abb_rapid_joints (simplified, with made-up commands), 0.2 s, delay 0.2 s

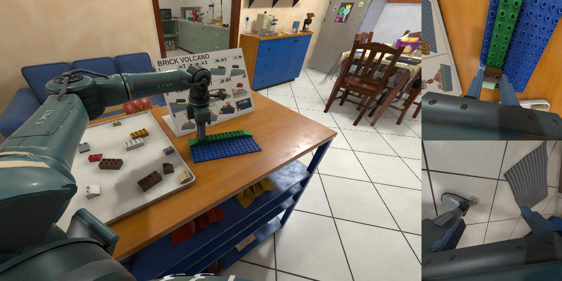R joints 28 51 -123 86 -126 31 -67, 6 -339 481, -43 0 -90, -69 -64 33, 110. L joints 91 52 -94 80 -89 87 -17, 533 334 910, 1 0 -100, -71 -71 -1, 31. Torso joints 354. Base. Head 30 39. Camera 103 43 1293, 67 39 -63, 50 -86 0
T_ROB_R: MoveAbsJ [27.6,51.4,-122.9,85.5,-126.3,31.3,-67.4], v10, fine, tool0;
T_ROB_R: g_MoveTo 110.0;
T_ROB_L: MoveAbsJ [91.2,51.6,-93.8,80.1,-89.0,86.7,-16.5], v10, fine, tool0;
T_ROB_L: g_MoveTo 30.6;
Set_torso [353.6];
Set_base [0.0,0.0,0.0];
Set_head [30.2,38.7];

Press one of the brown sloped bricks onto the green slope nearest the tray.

T_ROB_R: MoveAbsJ [27.8,51.4,-123.0,85.7,-126.0,31.6,-67.5], v10, fine, tool0;
T_ROB_L: MoveAbsJ [89.5,51.2,-94.3,79.2,-89.5,84.9,-16.9], v40, fine, tool0;
T_ROB_L: g_MoveTo 24.1;
Set_base [-0.1,0.0,0.0];
